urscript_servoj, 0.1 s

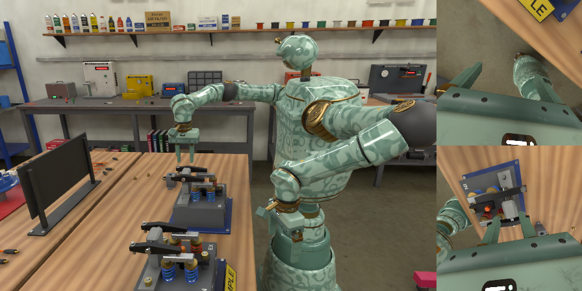R joints 105 -12 -103 49 -105 102 -58, 529 80 253, 0 0 -100, 100 -10 0, 40. L joints 41 111 -70 139 94 -64 70, 223 431 136, 0 0 -100, 30 -95 1, 110. Torso joints 357. Base. Camera 408 1039 661, -1 -94 -35, -100 2 -1
servoj([1.8371, -0.2036, -1.8016, 0.8523, -1.8349, 1.7860, -1.0045]) # right
rq_move(163) # right
servoj([0.7099, 1.9426, -1.2220, 2.4196, 1.6351, -1.1216, 1.2196]) # left
rq_move(0) # left
set_torso([0.357])
set_base([0.000, 0.000, 0.0000])

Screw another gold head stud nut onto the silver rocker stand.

servoj([0.7100, 1.9433, -1.2227, 2.4193, 1.6352, -1.1204, 1.2181]) # left
set_base([0.000, 0.000, 0.0024])
